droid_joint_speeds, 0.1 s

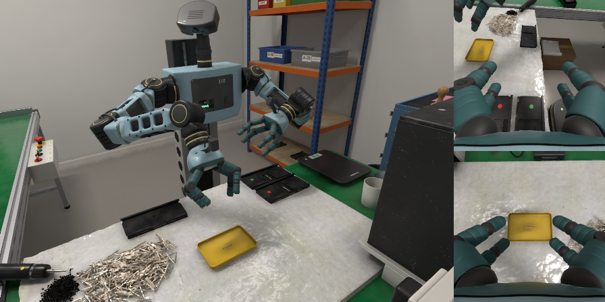R joints 69 52 -57 95 -126 74 -53, 646 -280 131, 64 0 -77, 0 -100 0, 60, tips 19 -38 120, 19 38 120, -19 38 120, -19 -38 120. L joints 51 23 -40 99 92 -72 55, 474 -60 159, -3 -88 -47, -100 1 5, 92, tips 19 54 131, 19 -54 131, -19 -54 131, -19 54 131. Torso joints 543. Camera 1089 -515 493, -78 46 -43, 52 85 -4

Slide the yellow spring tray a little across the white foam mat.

[-0.01, 0.00, 0.01, 0.00, 0.00, 0.00, -0.01, 0.46, 0.000, 0.000, 0.000, 0.000, 0.000, 0.000, 0.000, 0.000, 0.000, 0.000, 0.000, 0.000, 0.01, 0.00, 0.00, 0.00, 0.00, 0.00, 0.01, 0.18, 0.000, 0.000, 0.000, 0.000, 0.000, 0.000, 0.000, 0.000, 0.000, 0.000, 0.000, 0.000, -0.092]
